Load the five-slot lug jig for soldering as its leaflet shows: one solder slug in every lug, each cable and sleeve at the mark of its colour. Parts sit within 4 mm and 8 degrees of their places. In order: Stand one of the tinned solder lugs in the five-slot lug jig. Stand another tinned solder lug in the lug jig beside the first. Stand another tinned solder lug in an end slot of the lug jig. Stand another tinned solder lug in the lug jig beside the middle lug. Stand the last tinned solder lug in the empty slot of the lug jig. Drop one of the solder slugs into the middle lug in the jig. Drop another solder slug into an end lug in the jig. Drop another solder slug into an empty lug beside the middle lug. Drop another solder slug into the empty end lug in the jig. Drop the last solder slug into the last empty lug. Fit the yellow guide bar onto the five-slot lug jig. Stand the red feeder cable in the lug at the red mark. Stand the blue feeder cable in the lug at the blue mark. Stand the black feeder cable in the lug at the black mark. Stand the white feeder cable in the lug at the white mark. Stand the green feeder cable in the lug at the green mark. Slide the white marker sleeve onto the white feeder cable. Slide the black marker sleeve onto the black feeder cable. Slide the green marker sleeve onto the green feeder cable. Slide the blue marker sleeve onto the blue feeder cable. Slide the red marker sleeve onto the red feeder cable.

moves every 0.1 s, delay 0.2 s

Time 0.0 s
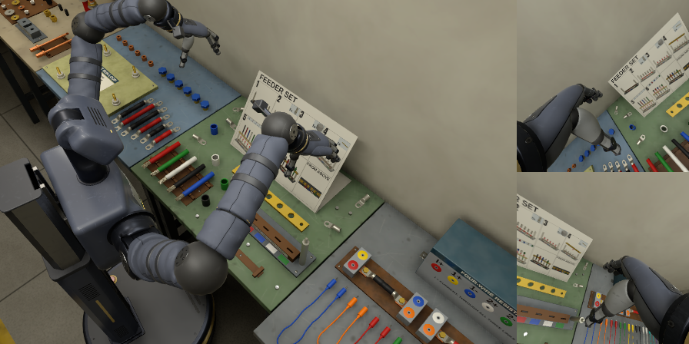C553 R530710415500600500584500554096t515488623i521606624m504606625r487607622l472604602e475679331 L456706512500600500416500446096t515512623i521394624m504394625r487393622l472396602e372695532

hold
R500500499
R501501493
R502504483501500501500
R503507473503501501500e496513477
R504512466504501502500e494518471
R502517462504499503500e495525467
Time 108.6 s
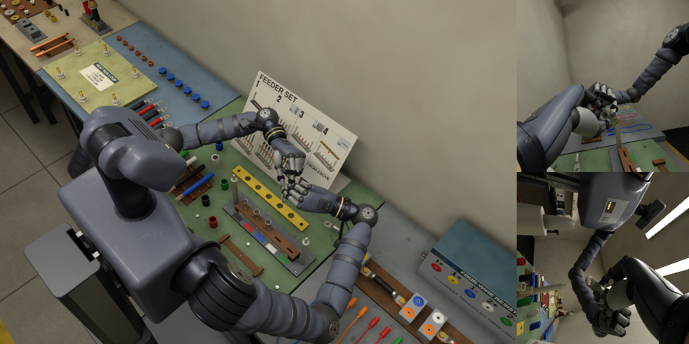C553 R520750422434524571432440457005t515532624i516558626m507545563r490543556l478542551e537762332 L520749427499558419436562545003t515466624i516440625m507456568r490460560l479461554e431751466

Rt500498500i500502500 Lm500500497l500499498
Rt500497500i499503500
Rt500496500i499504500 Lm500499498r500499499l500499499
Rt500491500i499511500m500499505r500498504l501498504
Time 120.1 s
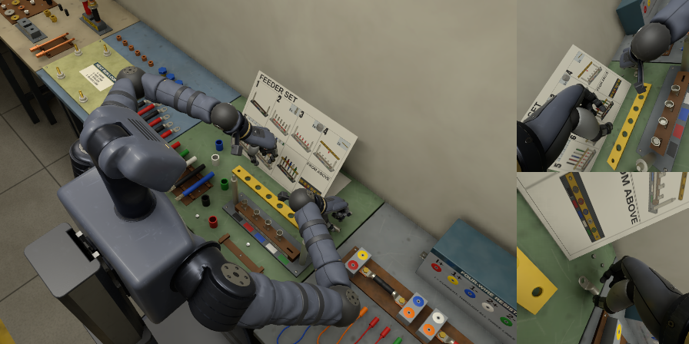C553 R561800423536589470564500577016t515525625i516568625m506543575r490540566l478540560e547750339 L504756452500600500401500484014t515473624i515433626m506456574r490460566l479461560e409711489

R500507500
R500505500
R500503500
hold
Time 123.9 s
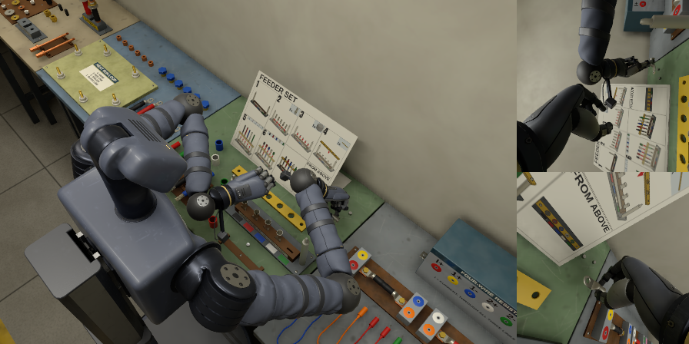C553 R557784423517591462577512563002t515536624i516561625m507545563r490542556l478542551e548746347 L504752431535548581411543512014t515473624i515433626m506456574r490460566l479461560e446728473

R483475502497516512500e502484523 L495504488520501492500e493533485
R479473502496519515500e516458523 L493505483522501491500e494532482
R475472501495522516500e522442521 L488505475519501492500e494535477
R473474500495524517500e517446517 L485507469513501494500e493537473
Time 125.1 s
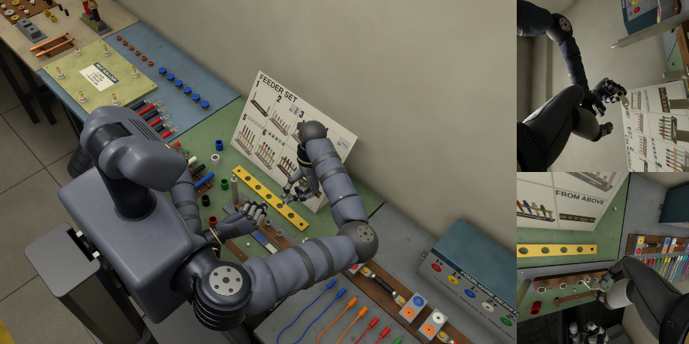C553 R516763424425562476566572480002t515536624i516561625m507545563r490542556l478542551e555717363 L499760416540507591418548532014t515473624i515433626m506456574r490460566l479461560e434760455

R481511500498510508500e500509495
R488508500499507506500
R495504500
hold
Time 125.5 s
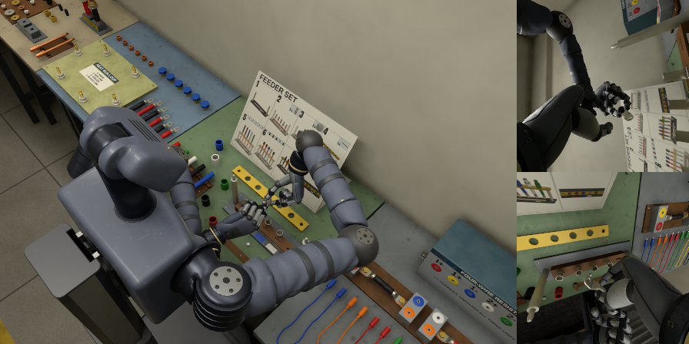C553 R508766424417554484556577470002t515536624i516561625m507545563r490542556l478542551e555719361 L499760416540507591419548532014t515473624i515433626m506456574r490460566l479461560e434760455

R500500500
hold
hold
hold
hold
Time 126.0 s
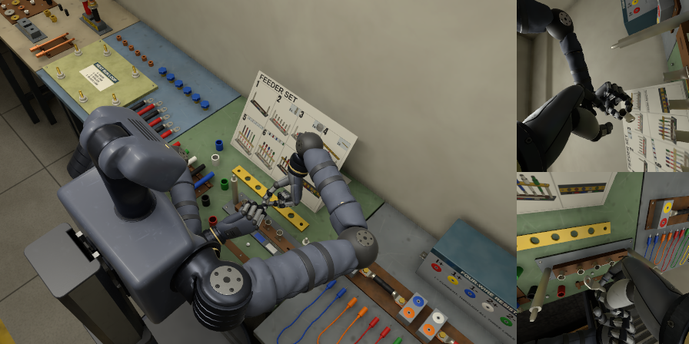C553 R508766424417553485555578470002t515536624i516561625m507545563r490542556l478542551e555720361 L499760416540507591418548532014t515473624i515433626m506456574r490460566l479461560e434760455

R499501500
hold
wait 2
L503504501501498502500
L506509503502496503500e495507494
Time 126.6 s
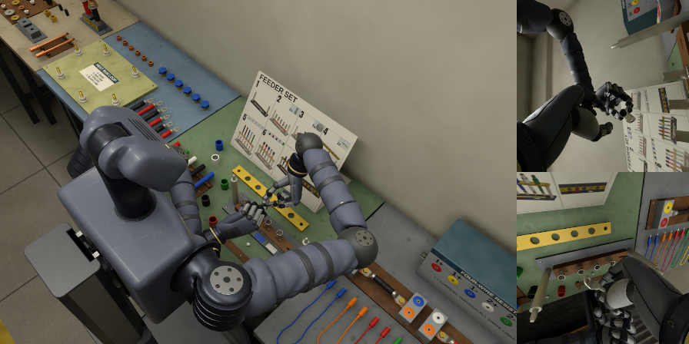C553 R508767424417553485555578470002t515536624i516561625m507545563r490542556l478542551e555720361 L499760416540507591418548532014t515473624i515433626m506456574r490460566l479461560e434760455

L508512505502496503500e489511493
L508513507502497503500e486511494
L508511507e488508496
L507510507e490505498
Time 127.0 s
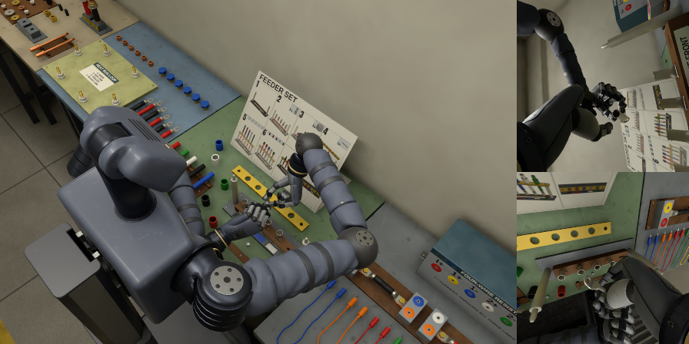C553 R508767424417553485555578470002t515536624i516561625m507545563r490542556l478542551e555720361 L503765419535506594414543529014t515473624i515433626m506456574r490460566l479461560e431763453

Rt501508498r500501500 L505507505500500501500e492504498
L503505503e493504498
Le495502499
L500501501
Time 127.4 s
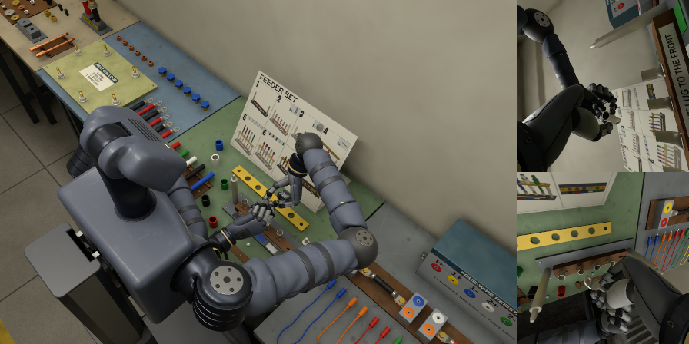C553 R508767424417553485555578470002t516536624i516561625m507545563r490543556l478542551e555720361 L504768421535507594414542529014t515473624i515433626m506456574r490460566l479461560e427765452

hold
hold
Lt500496500i500505500
Lt500495500i500506500
Li500506500
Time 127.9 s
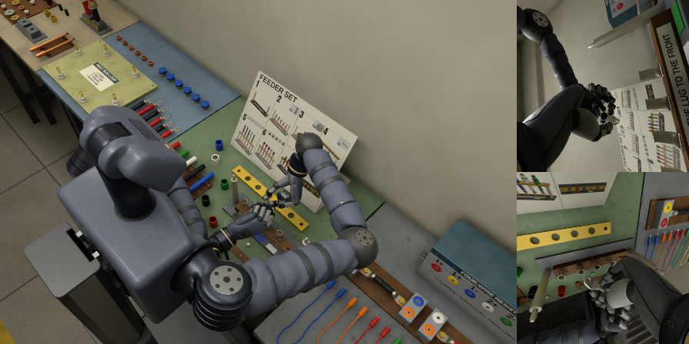C553 R508767424417553485555578470002t516536624i516561625m507545563r490543556l478542551e555720361 L505768421535507594414542529014t515473624i515433626m506456574r490460566l479461560e427765452

Lt500496500i501506500
Lt500496500i501506500
Lt499498500i500501500
Lt500496499i501505498l500500499
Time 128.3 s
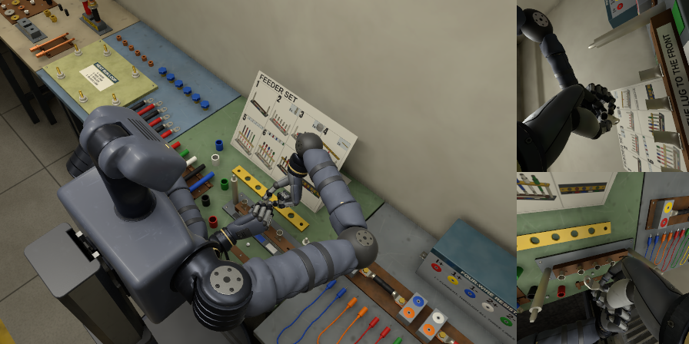C553 R508767424417553485555578470002t516536624i516561625m507545563r490543556l478542551e555720361 L505768421535507594414542529005t515468625i516440626m506456574r490460566l479461560e427765452

Lt501492497i502510496m500500497r500500497l500500497
Lt501490497i502511496
Lt501489497i501511497m500500497r500500497l501500497
Lm500500497r500500497l501499498
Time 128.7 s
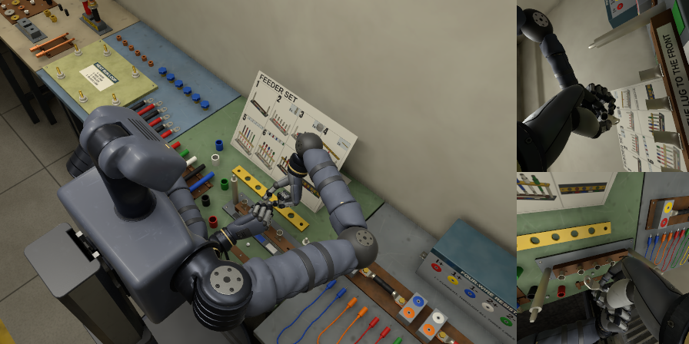C553 R508767424417553485555578470002t516536624i516561625m507545563r490543556l478542551e555720361 L505768421535507594414542529004t515468624i516441625m506456572r490460564l479461558e427765452

Lm500500497l501499498
Lt501490497m500500497r500500497l500500498
Rt501506498i501493497
Rt500502499i500497499 Lm500500497r500499497l500500498
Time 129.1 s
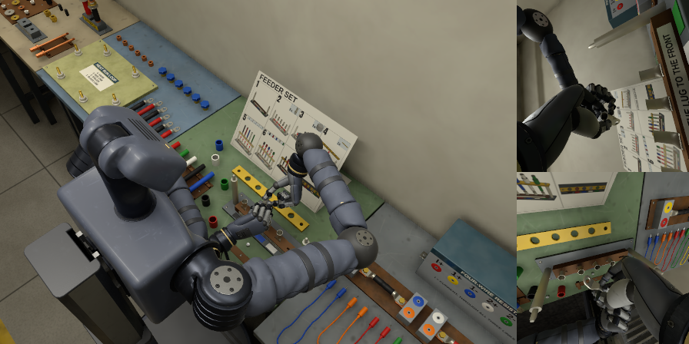C553 R508767424417553485555578470002t516536624i516561625m507545563r490543556l478542551e555720361 L505768421535507594414542529004t515467624i516441626m506456568r490460561l479460555e427765452

Rt500499500i500501500
Rt500498500i500502500 Li502511496m500500497r500499498l500499498
Rt500497500i500503500
Rt500496500i500504500 Lm500500497r500499498l500499498
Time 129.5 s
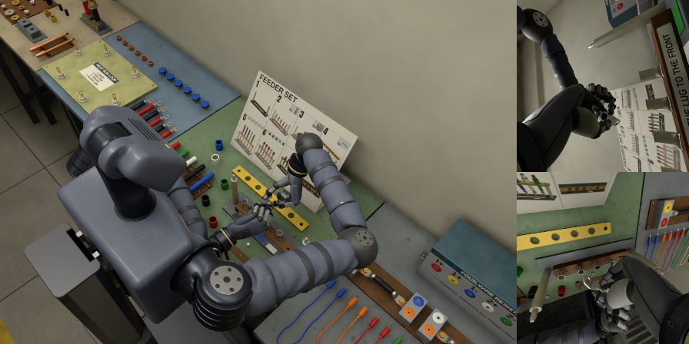C553 R508767424417553485555578470004t516534624i516562625m507545563r490543556l478542551e555720361 L505768421535507594414542529004t515467624i516441626m506456566r490459558l479460553e427765452

Rt500490500i500509500m500499505r500500503l500498504
Rt499491500i499506500m500499506r500499504l500499503
Rm500500506r500498507l501498506 Li501510497m500499500r499498499
Rm500500506l500500503
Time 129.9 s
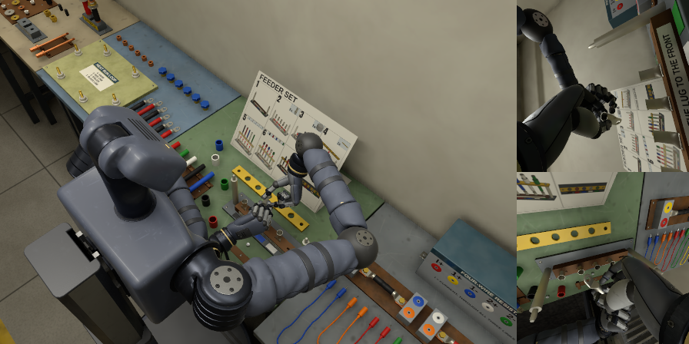C553 R508767424417553485555578470014t516528624i516569625m507544565r490543558l478541553e555720361 L505768421535507594414542529004t515468624i516442626m506456563r490458556l478459551e427765452

R501499501m500500502r500500503l500500503 L499500499
R507498504m500500502r500500502l500500502 L493502496e491507495
R515495507m500500502r500500502 L487504492499500500500e483512491
R522493509m500499503 L494504494493500501500e487509491
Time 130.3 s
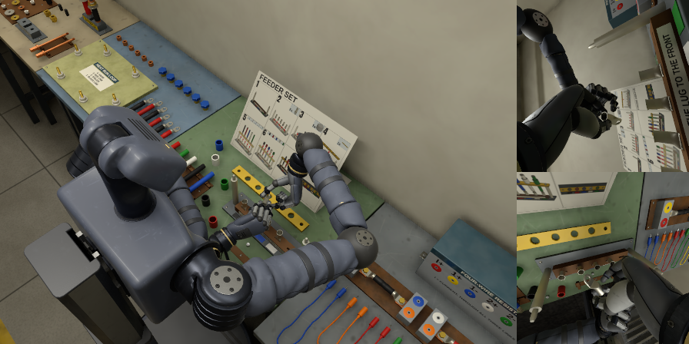C553 R508766425417553485555578470019t515523624i515570625m507544571r490541563l478540557e555719362 L504768421535507594414542529004t515467624i516441626m507455563r490457556l478459551e425767451

R528492507m500500502r500499501l501500501e502485503 L505502497487501502500
R535494495r500499501e508482492 L514500499484502502500
R541496480m500500501l500499501e513487478 L517499501484502502500
R540499464l500499501e516494463 L520497501482502503500
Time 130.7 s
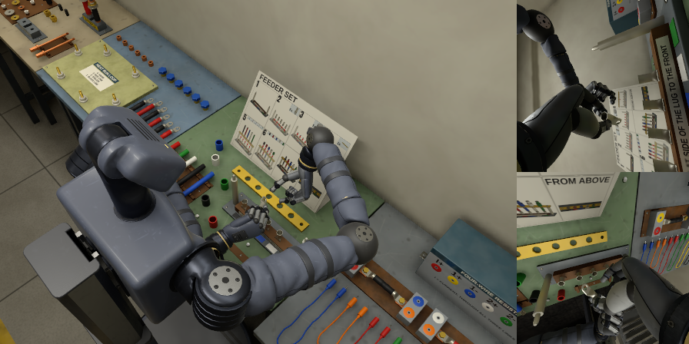C553 R519763428417553485555578470019t515523624i515570625m507543573r490540565l479540559e556714361 L503770418535520591414544524004t515467624i516441626m507455563r490457556l478459551e423769448

R536502453e516497454 L521496501480502504500
R531504448 L523495500476502504500
R527505448 L526495500473500504500
R524505450 L527496498471498504500e520498492
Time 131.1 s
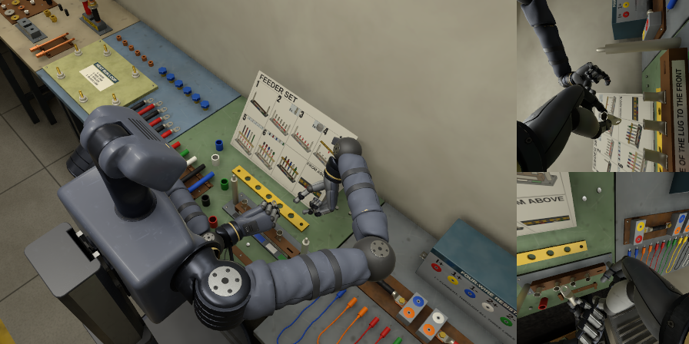C553 R537764409417553485555578470019t515523624i515570625m507543574r490540566l479539560e563712343 L513770419536550579411545511004t515467624i516441626m507455563r490457556l478459551e426768447

R522504454 L526496495471496505500e524498489
R518504461 L523496491472493506500e525501479
R513503468 L519498486472490507500e524504470
R509502476 L513501482473488508500e526500472
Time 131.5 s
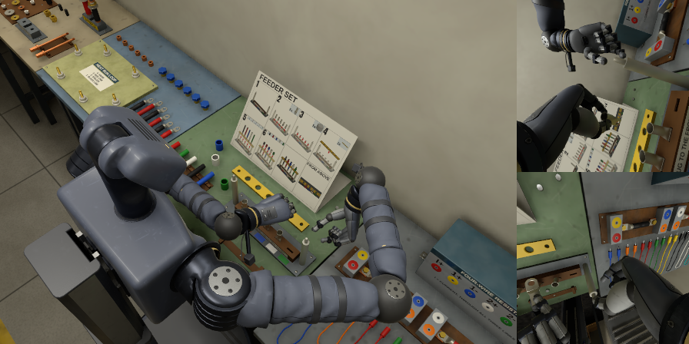C553 R546766389417553485555578470019t515523624i515570625m507543574r490540566l479539560e565712323 L524770416527581552409538487004t515467624i516441626m507455563r490457556l478459551e436768441

R506502484 L507503480475487508500e527493482
R503501492 L501505479477486508500e523490490
L497509480479486508500e517492492
L495514484482488507500e508497495
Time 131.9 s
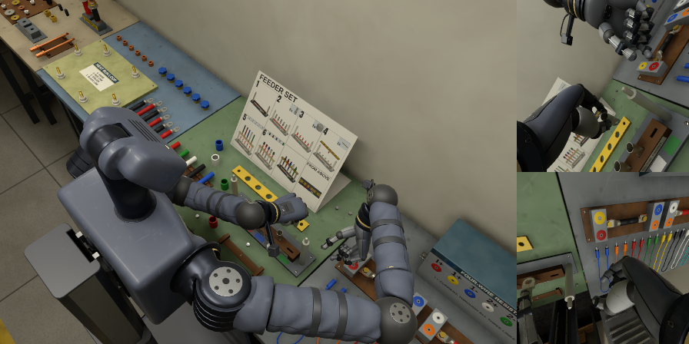C553 R549767381417553485555578470019t515523624i515570625m507543574r490540566l479539560e564711316 L528771407511596524410520462004t515467624i516441626m507455563r490457556l478459551e446766432

L494517489486491505500e500500499
L496518495492495503500e497499506
L499517499e498497512
L500510500e499497509
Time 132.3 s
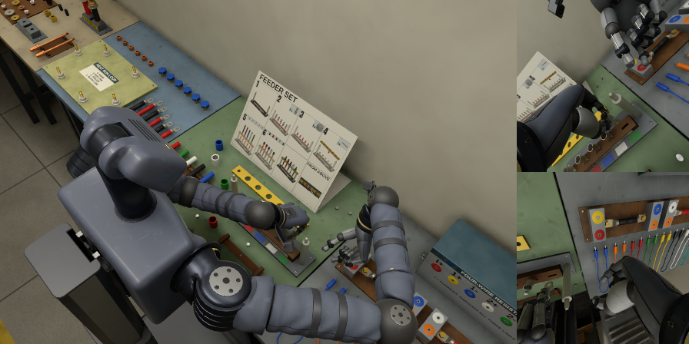C553 R549767381417553485555578470019t515523624i515570625m507543574r490540566l479539560e564711316 L525778400500600500417500445004t515467624i516441626m507455563r490457556l478459551e448765432

Lt502490497
hold
hold
R500500500 L500501501500500499500e500499504
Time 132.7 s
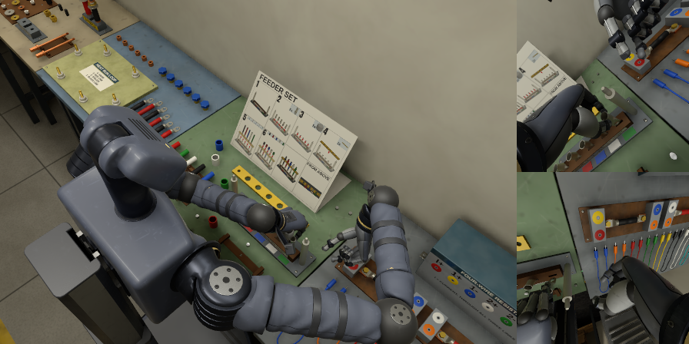C553 R549767381417553485555578470019t515523624i515570625m507543574r490540566l479539560e564711317 L525781400500600500417500445004t516467624i516441626m507455563r490457556l478459551e447765434

L500502501e501497507
L500502501e502496508
L500502500e502495507
hold
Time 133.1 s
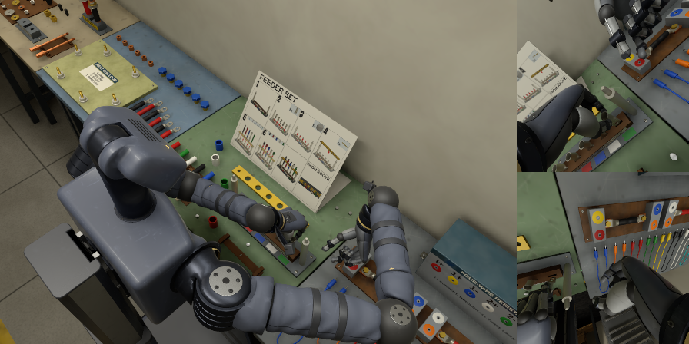C553 R550767381417553485555578470019t515523624i515570625m507543574r490540566l479539560e564711317 L525782400501600500417501445004t516467624i516441626m507455563r490457556l478459551e448764436

hold
L500500501
hold
hold
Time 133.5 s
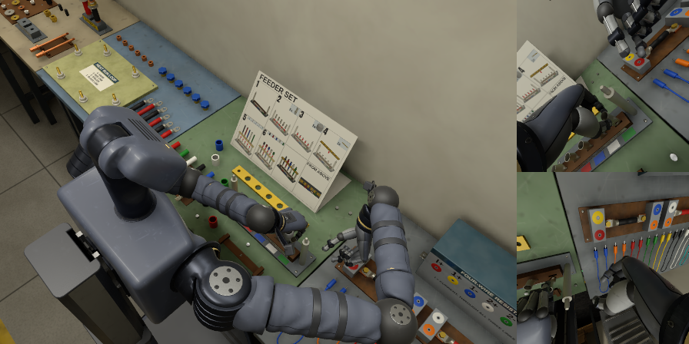C553 R550767381417553485555578470019t515523624i515570625m507543574r490540566l479539560e564711317 L525782400500600500417501445004t516467624i516441626m507455563r490457556l478459551e448763437

hold
L499500499501503499500
L499501499502505499500
L500502499
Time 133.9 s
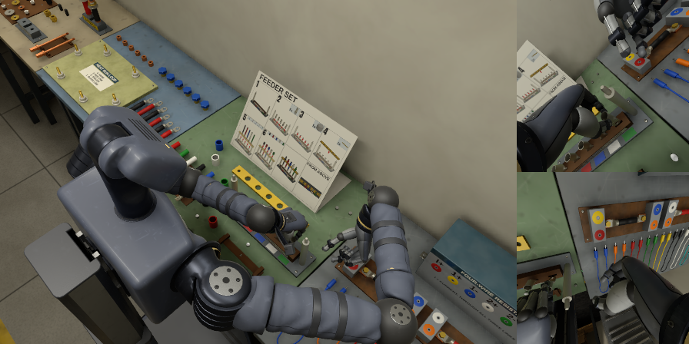C553 R550767381417553485555578470019t515523624i515570625m507543574r490540566l479539560e564711317 L525782400501600501416501446004t516467624i516441626m507455563r490457556l478459551e448763438

L500503500501501500500
L500504500
L500504500
L500503500
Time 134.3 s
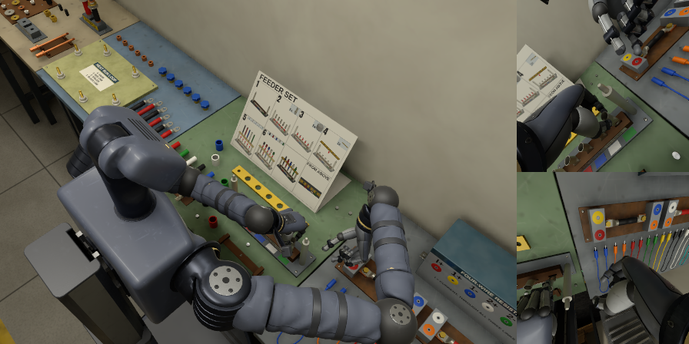C553 R550767381417553485555578470019t515523624i515570625m507543574r490540566l479539560e564711317 L525783400501600503414502448004t516467624i516441626m507455563r490457556l478459551e447763438

hold
L499500500
hold
hold
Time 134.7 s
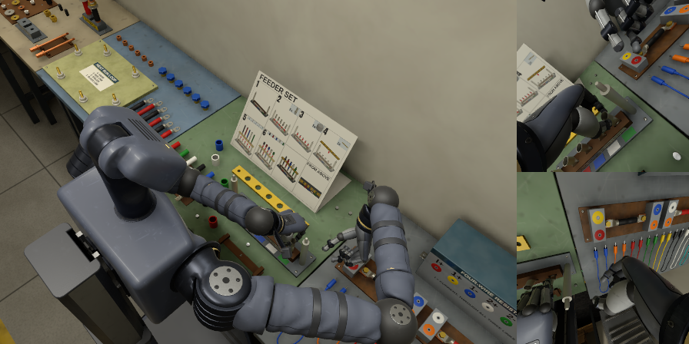C553 R550767381417553485555578470019t515523624i515570625m507543574r490540566l479539560e564711317 L525784400501600503414502448004t516467624i516441626m507455563r490457556l478459551e447763438

L500503500
L500507500
L500509500
L500509500
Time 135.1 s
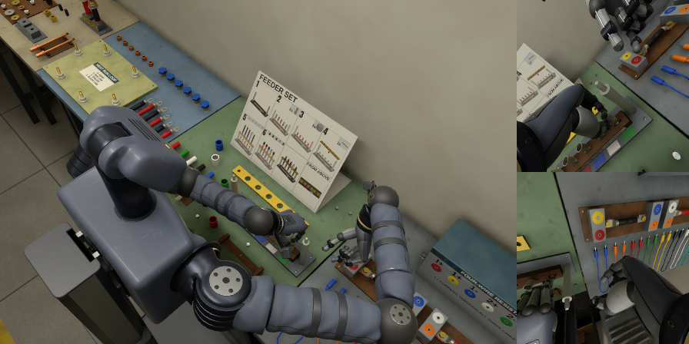C553 R550767381417553485555578470019t515523624i515570625m507543574r490540566l479539560e564711317 L525785400501600502414502449004t516467624i516441626m507455563r490457556l478459551e446764438

L500508500t500490497i502511496
L499505500
L499502500
L500501500
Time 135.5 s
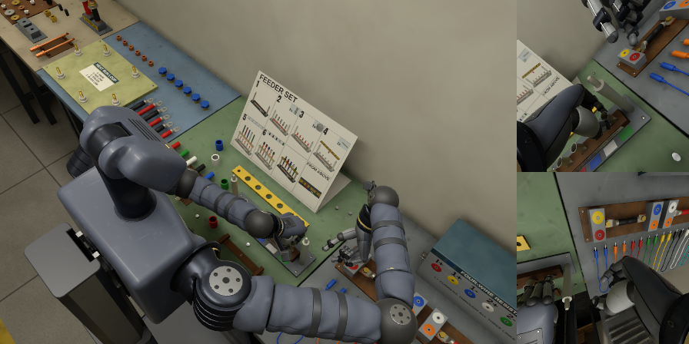C553 R550767381417553485555578470019t515523624i515570625m507543574r490540566l479539560e564711317 L525789400501600502414502448004t516467624i516441626m507455563r490457556l478459551e445765438

hold
hold
Lt500493498i501508498
Lt500498499i500503499
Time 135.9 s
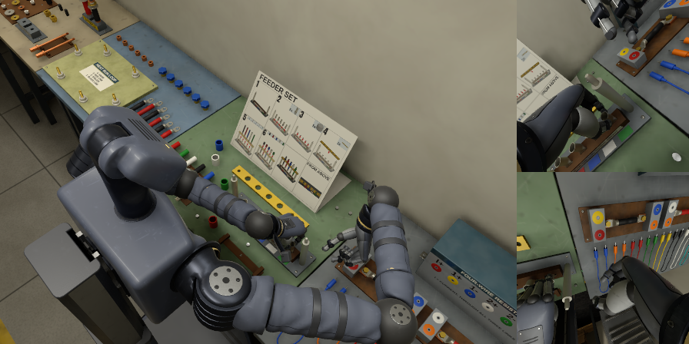C553 R550767381417553485555578470019t515523624i515570625m507543574r490540566l479539560e564711317 L525789400501600503414502448004t516467624i516441626m506455563r490457556l478459551e445765438

Lt500501500i500499500
Lt500502500i500498500
Lt500503500i500497500
Lt500504500i499496500
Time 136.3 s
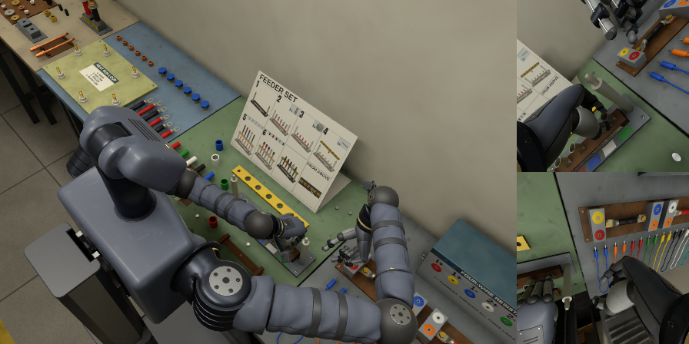C553 R550767381417553485555578470019t515523624i515570625m507543574r490540566l479539560e564711317 L525789400501600502414502448007t515469624i516439626m507455563r490457556l478459551e445765438

Lt500504500i499494500m500502503r500502504l500500503
Lm500501504l500501503
Lm500500506r500502507l501502506
Lm500500504r500500504l500501504
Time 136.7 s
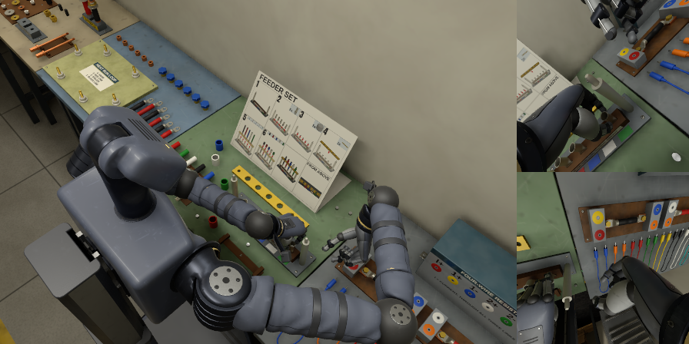C553 R550767381417553485555578470019t515523624i515570625m507543574r490540566l479539560e564711317 L525789400501600502414502448014t515473624i515433626m507456566r490459559l478459554e445765438

L500498500m500502505r500500502
L500493500m500501504r500500502l500500502
L500486500m500501503r500500502
L499480500m500500502r500500502e509493504
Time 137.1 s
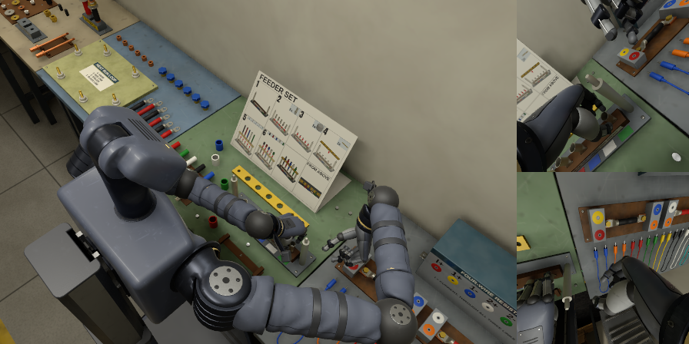C553 R550767381417553485555578470019t515523624i515570625m507543574r490540566l479539560e564711317 L525788400501600502414502448014t515474624i515432626m507458571r490459563l478460557e445764438

L500476500m500499502r500500502l501500501e513487508
L500478500e514484511
L500483500r500501501e513484512
L500491500e508490508
